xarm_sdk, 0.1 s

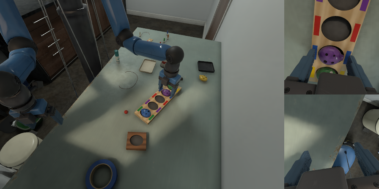R 576 -65 105, 0 0 -100, 0 -100 0, 94. L 441 481 42, 0 0 -100, -79 -62 0, 69. Base. Camera 887 267 598, -61 11 -78, 17 99 0
right.set_servo_cartesian([576.4, -65.2, 104.6, 180.0, 0.0, 0.0])
right.set_gripper_position(850)
left.set_servo_cartesian([441.1, 481.1, 41.6, 179.9, 0.0, -51.8])
left.set_gripper_position(624)
base.move(0.0, 0.0, 0.0)

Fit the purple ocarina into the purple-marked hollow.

right.set_servo_cartesian([576.5, -65.2, 104.4, 180.0, 0.0, 0.0])
left.set_servo_cartesian([441.3, 481.2, 34.2, 179.9, 0.0, -51.8])
